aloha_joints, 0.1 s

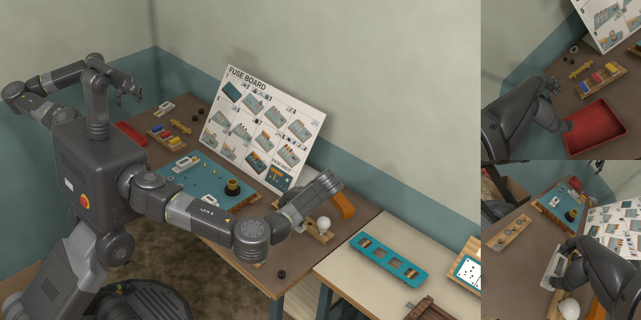R joints 84 75 -75 80 123 -91 -86, 428 -428 103, 0 -1 -100, -3 100 -1, 50, tips 15 13 124, 24 78 125, 6 78 125, -10 40 59, -21 40 53. L joints 123 102 -99 130 80 -75 29, 362 406 173, 0 0 -100, -100 0 0, 69, tips 15 -5 124, 24 -89 126, 6 -89 125, -10 -40 66, -22 -39 59. Torso joints 226. Base. Camera -507 -1193 1272, 53 58 -62, 74 -67 1
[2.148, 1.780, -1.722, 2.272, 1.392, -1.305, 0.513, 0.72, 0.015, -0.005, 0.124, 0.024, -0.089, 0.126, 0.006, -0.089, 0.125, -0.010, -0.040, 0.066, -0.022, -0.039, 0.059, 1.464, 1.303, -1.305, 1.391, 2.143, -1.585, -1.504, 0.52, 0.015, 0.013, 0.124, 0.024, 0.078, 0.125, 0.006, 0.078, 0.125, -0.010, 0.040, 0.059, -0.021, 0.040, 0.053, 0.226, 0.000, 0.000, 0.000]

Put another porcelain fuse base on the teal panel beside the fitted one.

[2.148, 1.780, -1.722, 2.272, 1.392, -1.305, 0.513, 0.72, 0.016, -0.004, 0.124, 0.024, -0.089, 0.126, 0.006, -0.089, 0.125, -0.010, -0.041, 0.066, -0.021, -0.039, 0.059, 1.474, 1.361, -1.277, 1.615, 2.128, -1.431, -1.206, 0.37, 0.017, 0.040, 0.119, 0.022, 0.065, 0.123, 0.006, 0.065, 0.122, -0.010, 0.041, 0.057, -0.021, 0.040, 0.052, 0.226, 0.000, 0.000, 0.000]
